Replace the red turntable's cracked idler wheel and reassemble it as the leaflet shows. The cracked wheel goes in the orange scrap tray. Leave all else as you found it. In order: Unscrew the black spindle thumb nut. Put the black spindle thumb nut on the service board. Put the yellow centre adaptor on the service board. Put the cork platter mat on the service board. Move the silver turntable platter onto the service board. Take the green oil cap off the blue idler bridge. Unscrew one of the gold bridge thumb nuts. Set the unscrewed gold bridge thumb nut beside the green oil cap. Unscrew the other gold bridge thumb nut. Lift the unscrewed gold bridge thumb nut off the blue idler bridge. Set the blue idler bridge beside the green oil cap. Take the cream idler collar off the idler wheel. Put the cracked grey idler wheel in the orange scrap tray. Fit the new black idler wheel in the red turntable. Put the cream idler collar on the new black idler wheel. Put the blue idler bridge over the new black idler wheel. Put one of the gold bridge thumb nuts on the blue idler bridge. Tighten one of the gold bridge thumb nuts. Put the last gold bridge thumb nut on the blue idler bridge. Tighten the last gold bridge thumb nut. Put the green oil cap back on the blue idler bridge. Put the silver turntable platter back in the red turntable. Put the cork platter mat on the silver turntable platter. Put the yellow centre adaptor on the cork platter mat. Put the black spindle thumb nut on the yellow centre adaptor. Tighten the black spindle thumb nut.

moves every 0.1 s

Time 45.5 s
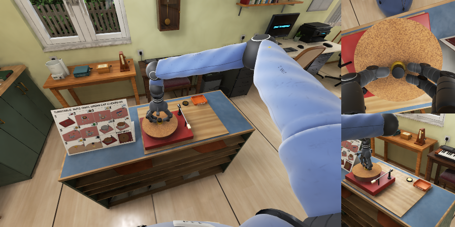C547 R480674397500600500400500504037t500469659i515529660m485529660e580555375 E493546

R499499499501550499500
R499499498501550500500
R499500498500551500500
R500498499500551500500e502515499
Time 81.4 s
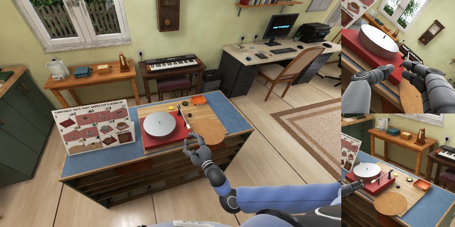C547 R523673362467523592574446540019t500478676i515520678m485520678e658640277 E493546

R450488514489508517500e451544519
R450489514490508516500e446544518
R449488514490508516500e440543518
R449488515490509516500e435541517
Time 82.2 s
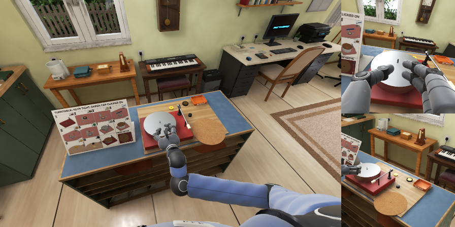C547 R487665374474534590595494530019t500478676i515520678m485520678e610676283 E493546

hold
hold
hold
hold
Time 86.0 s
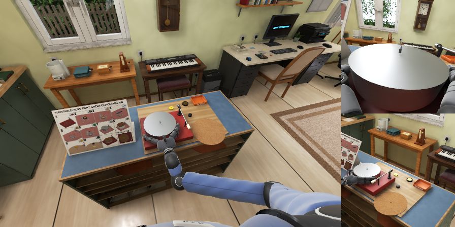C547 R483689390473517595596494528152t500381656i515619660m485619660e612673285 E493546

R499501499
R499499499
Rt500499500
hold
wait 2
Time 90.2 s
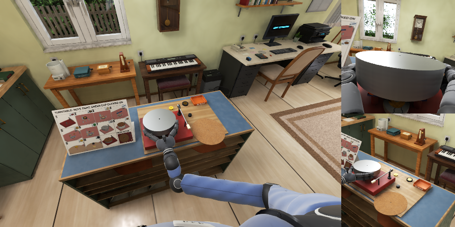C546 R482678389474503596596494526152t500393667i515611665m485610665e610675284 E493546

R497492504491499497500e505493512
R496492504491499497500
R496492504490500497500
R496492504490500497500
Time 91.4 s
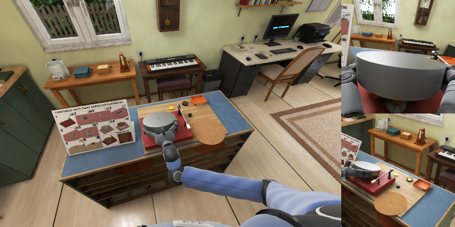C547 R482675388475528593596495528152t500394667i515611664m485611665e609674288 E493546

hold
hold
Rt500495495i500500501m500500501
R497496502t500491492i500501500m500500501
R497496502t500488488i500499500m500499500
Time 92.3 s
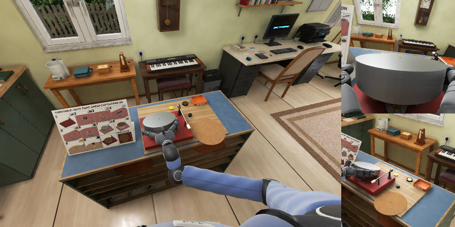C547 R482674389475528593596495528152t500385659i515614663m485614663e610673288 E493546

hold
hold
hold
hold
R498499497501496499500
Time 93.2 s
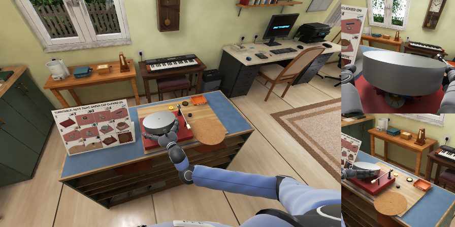C547 R482675385461525589590491542152t500388663i515616661m485615662e622666290 E493546

R503502485503480499500
R503503485503479499500t500501500
R503504485503479499500
R503503486503480499500
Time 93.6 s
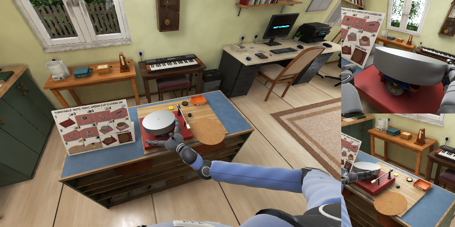C547 R484677379441522577577487563152t500389663i515618660m485617661e641650291 E493546

R502503487502482500500
R499501492501487500500m500494504
hold
R493499499
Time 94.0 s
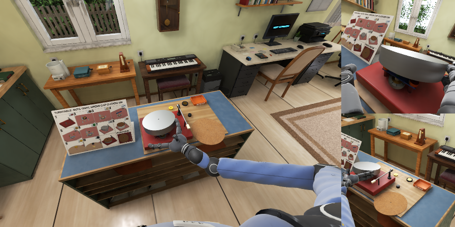C547 R486677376433521571570486570152t500389663i515619660m485617661e649642292 E493546

R493499499500495500500
hold
hold
R493500499
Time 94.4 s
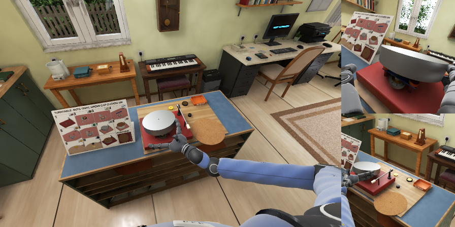C547 R486677376433520571570486570152t500389663i515619659m485617661e649642292 E493546

R493502499
R493503499
R493503500
hold
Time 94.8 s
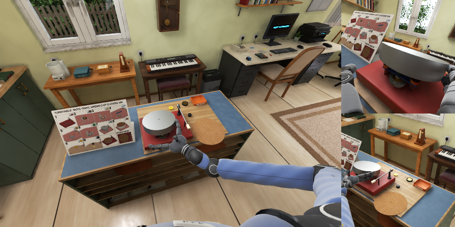C547 R486679376433520571570486570152t500389663i515620659m485617661e649643291 E493546

R493499499500495499500
R493498499
hold
Rt500499501
Rt500505506
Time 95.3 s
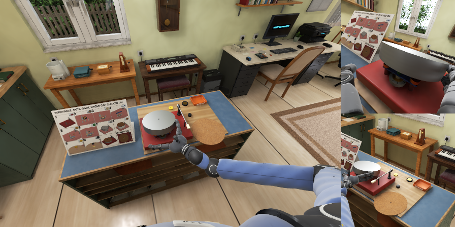C547 R486679376433520571570486570152t500388664i515620659m485617661e649643291 E493546

Rt500521513
Rt500510506
Rt500517509
Rt500531512
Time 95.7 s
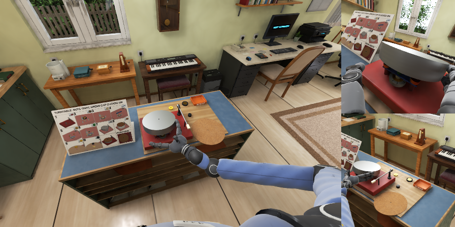C547 R486679376433520571570486570152t500407676i515620659m485617661e649643291 E493546

Rt500531512
Rt500533509
Rt500537504
Rt500537501
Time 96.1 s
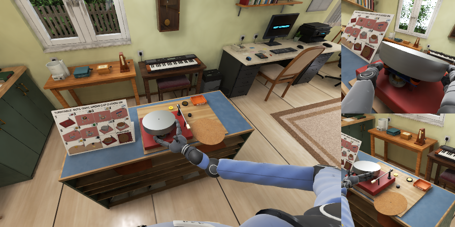C547 R486679376433520571570486570142t500454688i515620659m485617661e649643291 E493546

Rt500537498
Rt500535495
Rt500533494
Rt500534492
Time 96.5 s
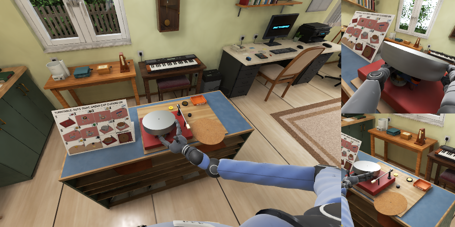C546 R486679376432520571570486570105t500491684i515620659m485616661e649642291 E493546

hold
Rt500492500
Rt500485502
Rt500485501
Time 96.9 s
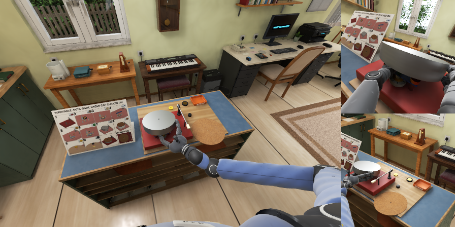C547 R486679376433520571570486570107t500489683i515620659m485617661e649643291 E493546

Rt500485500
Rt500485499
Rt500485499
Rt500485498
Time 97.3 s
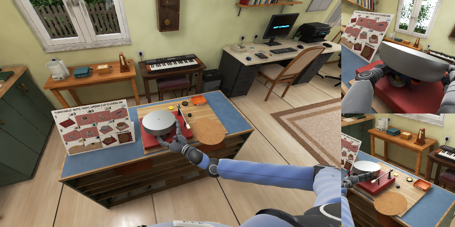C547 R486679376433520571570486570125t500470682i515620659m485617661e649642291 E493546

Rt500485498
hold
hold
hold
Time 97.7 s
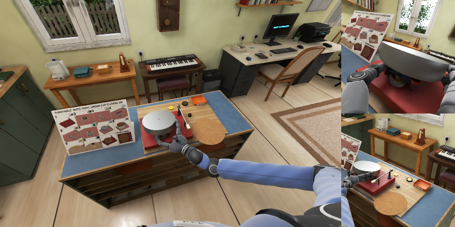C547 R486679376433520571570486570139t500457681i515620659m485617661e649643291 E493546

hold
hold
R493494499496495500500
R493491499491495500500
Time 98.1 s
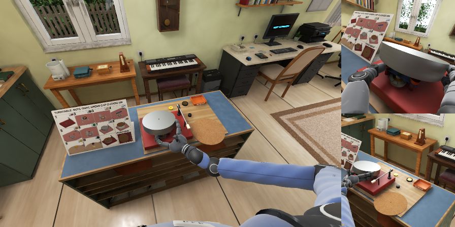C547 R486678376432522570570489571139t500457681i515620659m485617661e649642291 E493546

R493488499488496500500e511474519
R494488499488496500500
R497490501
R501494503499495498500
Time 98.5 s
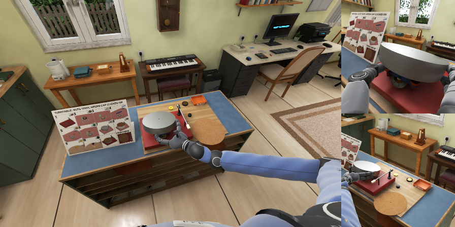C547 R486676376432531567570499571138t500456681i515619660m485615662e652636296 E493546

R503496504502495498500t500500498
R504496504504496498500t500497498
R504493504507496495500t500495497
R504491503510497490500
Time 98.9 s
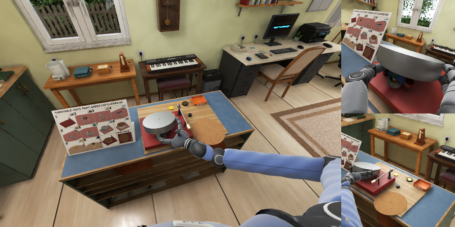C547 R489674377432530567567489573138t500452678i515614663m485612664e654633296 E493546

R504490501512497488500i500498501m500499501
R503491500512497489500t500497499i500498501
R502495500508499493500m500499500
R500498500503500498500
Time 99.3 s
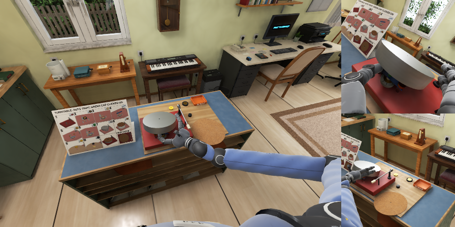C547 R491672378434530569563471572139t500449677i515612664m485611665e655632296 E493546

R499499499
hold
hold
hold
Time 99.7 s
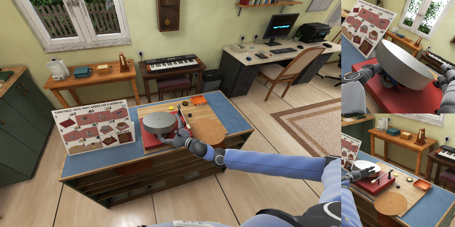C547 R491672378434529569563471572140t500449677i515612664m485610665e655633296 E493546

hold
hold
hold
hold
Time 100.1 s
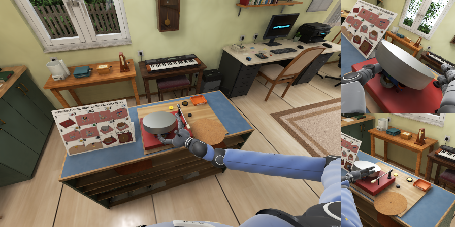C547 R491672378434529569563471572140t500449677i515612664m485610665e655633296 E493546

hold
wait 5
Rt500499497
Rt500519498
hold
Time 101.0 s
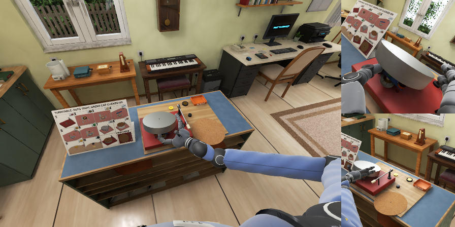C547 R491672378434529569563471572136t500452675i515612664m485610665e655633296 E493546

Rt500525497
Rt500514497
Rt500508496
hold
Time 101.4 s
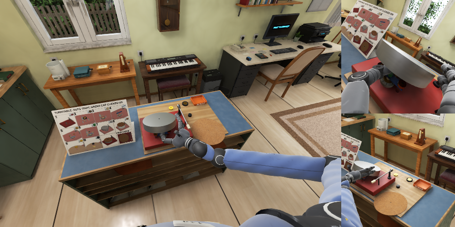C547 R491672378434529569563471572113t500476672i515612664m485610665e655633296 E493546

Rt500499497
Rt500498496
Rt500499496
Rt500502497
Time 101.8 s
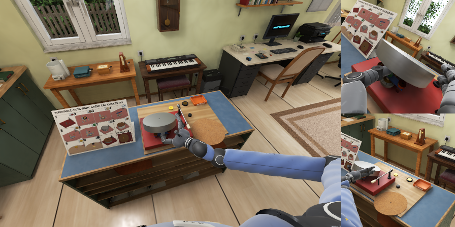C547 R491672378434529569563471572114t500474668i515612664m485610665e655633295 E493546

Rt500504500
Rt500505503
Rt500505506
R500498499501499499500t500503508
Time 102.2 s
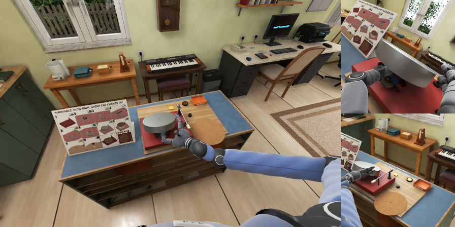C547 R491672378434529569563471572110t500478671i515612664m485610665e655633295 E493546

R501496500504497492500t500500507
R502495501507494486500t500496503
R502495501508492483500t500494499
R502495501508491482500t500489497
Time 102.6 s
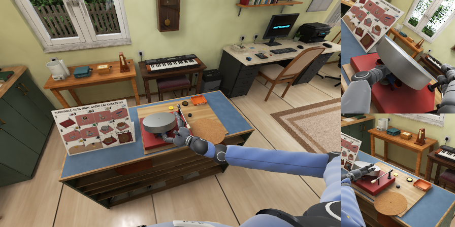C547 R491671378434534567551455573113t500475677i515612664m485610665e657628298 E493546

R501494501508491481500t500496497
R501495500508492481500t500501498e504480515
R501496500509492482500e502482515
R500496500509492482500t500502500
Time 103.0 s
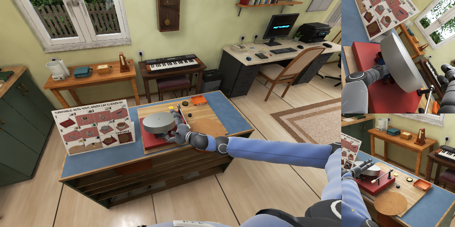C547 R492670379437543564528435571116t500472674i515612664m485610665e657622304 E493546

R499496501508492482500
R498497500508491482500
R498498500508491482500
R499498500508492481500
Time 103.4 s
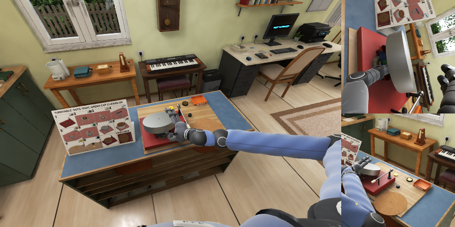C547 R492669379441551563500423563115t500473674i515612664m485610665e656618310 E493546

R499498500508493481500
R498499499508493483500
R498499499505495489500e496492511
hold
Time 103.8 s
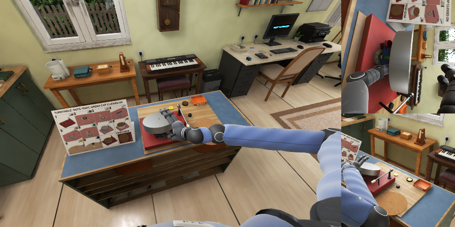C547 R492669379447557563478419554115t500473674i515612664m485610665e653615316 E493546

hold
hold
Ri500492507m500492507
Ri500487509m500484510
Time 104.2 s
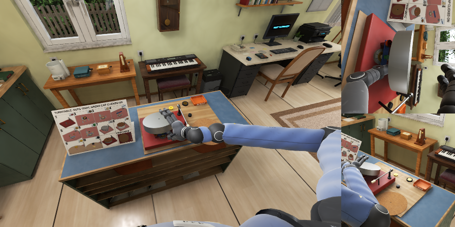C547 R492669380448557563476419554114t500473674i515610665m485609666e653615317 E493546

Ri500477511m500477511
Ri500476510m500476510
Ri500476509m500476508
Ri500475506m500475506
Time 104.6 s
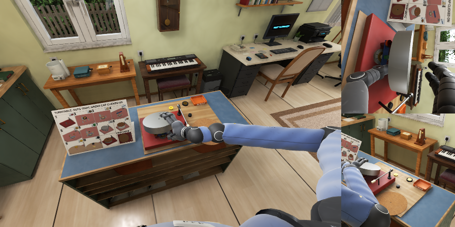C547 R492669380448558563476419554090t500473674i515587677m485585678e653615317 E493546

Rt500499501i500475505m500475505
Rt500498501i500475503m500475502
Rt500496502i500475501m500475501
Rt500496502i500475500m500478499
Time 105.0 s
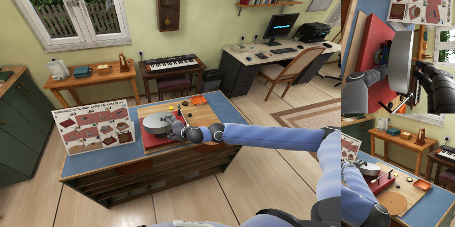C547 R492669380448558563476419554057t500471675i515552683m485550684e653615317 E493546

Ri500480498m500483498
Ri500486497m500488497
Ri500491497m500490497
Rt500503499i500488496m500487496
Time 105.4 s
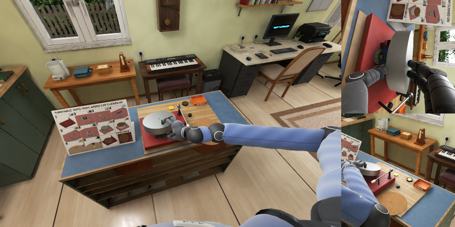C547 R492669380448557563476419554045t500466677i515533681m485534681e653615317 E493546

Rt500509498i500487496m500486496
Rt500513496i500486496m500485496
Rt500517495i500485496m500484496
Rt500517495i500484496m500483495
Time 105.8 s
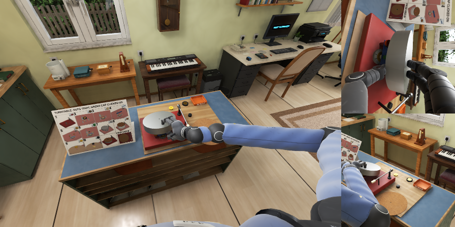C547 R492669380448557563476419554042t500467677i515531680m485532680e653615316 E493546

Rt500517495i500483495m500482495
Rt500515496
hold
hold
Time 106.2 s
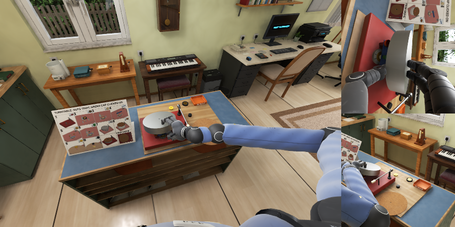C547 R492669380448557564477419553040t500469676i515531680m485532680e653615316 E493546

R499497497497500499500
R499493498495500498500
R498489500494499497500
R499486500493499497500
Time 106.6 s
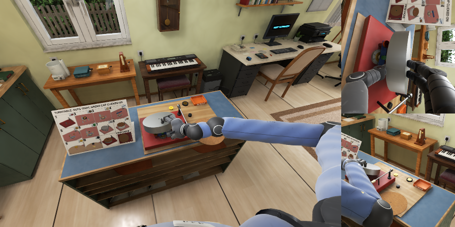C547 R492666380448561560475422557039t500469676i515529680m485531680e652612320 E493546

R499484501493500498500
R500484502493500497500
R498488506494500497500
R496492511495500498500
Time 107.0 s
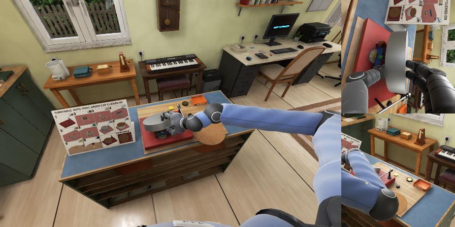C547 R491661382449566556473427562036t500469676i515527678m485529679e648605328 E493546

R494497516i500488497
R493501521497501498500e490493515
R492504524497501498500e487494515
R491506524496500498500e488496514
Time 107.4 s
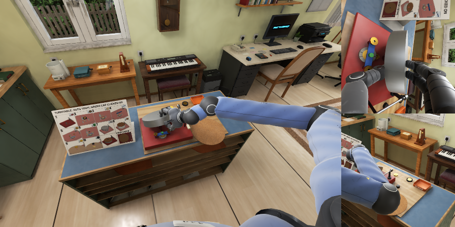C547 R489662391450567555473428564036t500469676i515526678m485529679e644603333 E493546

R492508523e488498512
R493508523t500516495i500490498m500486497e488498511
R492508523
R492507520497500499500
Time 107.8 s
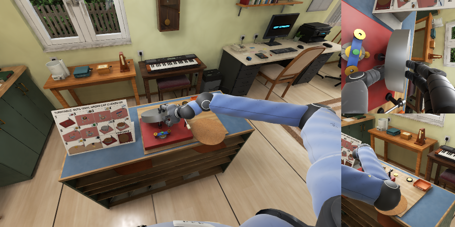C547 R486665401450568554474429565037t500468676i515528679m485528679e640603336 E493546

R493508519
R493508518
R494513513503499499500
R496518508508499501500
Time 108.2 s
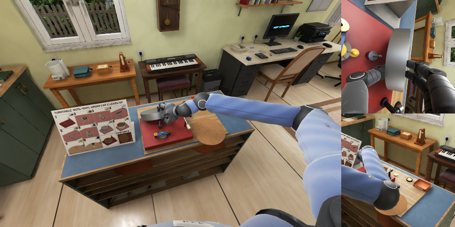C547 R484670408449566556474427563035t500471676i515528679m485528679e637606338 E493546

R498521504510499502500i500486497e507520483
R499521504510500501500
R498518507508500501500
R496516509506500500500
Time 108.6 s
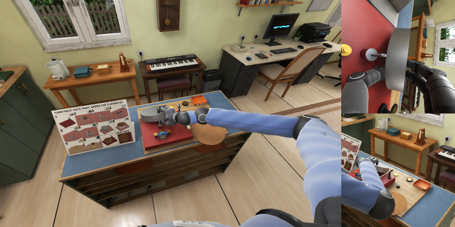C547 R483676412447556564477418553035t500471676i515529679m485528680e638615332 E493546

R496513510504499500500
R496510510
R497508508501500499500
R498506506
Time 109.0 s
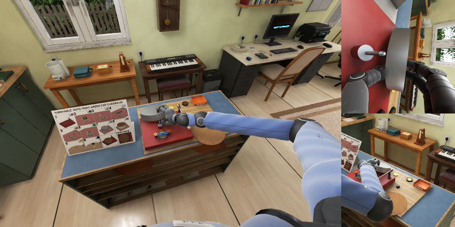C547 R482679416446553566478416549034t500472675i515529679m485528680e637619331 E493546

hold
R499502501
hold
hold
R499499499500500500500
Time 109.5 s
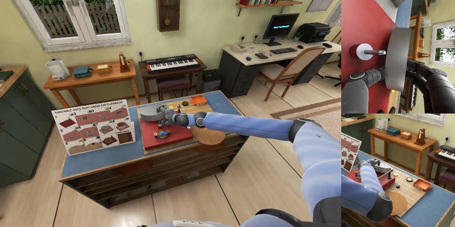C547 R482680417447552567478415549034t500472675i515529679m485528679e636619331 E493546

hold
hold
hold
hold
R499498499500500500500
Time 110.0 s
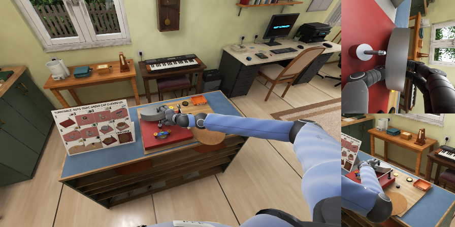C547 R482679417446551567479415548034t500472675i515528679m485528680e637620330 E493546

hold
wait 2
Rt500510497i500489498m500490498
Rt500504499i500496499m500496499
Rt500499500i500501500m500501500
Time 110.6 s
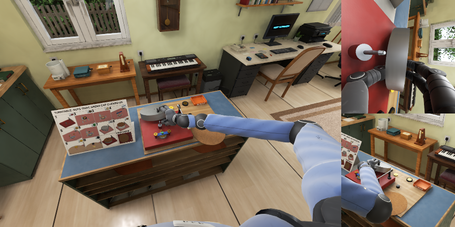C547 R482679417446550568480414547035t500471675i515529679m485529680e637620329 E493546

Rt500498500i500502500m500502500
R499499499t500498500i500503500m500503500
Rt500497500i500504500m500504500
Rt500489500i500510499m500510499
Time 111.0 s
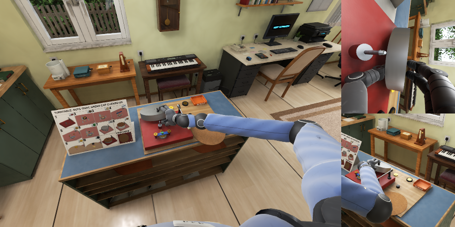C547 R482679417446550567480415548043t500467676i515533680m485533680e637620330 E493546

Rt500488501i500508499
Rt500494501i500505499m500505499
Rt500500501i500501499m500501499
hold
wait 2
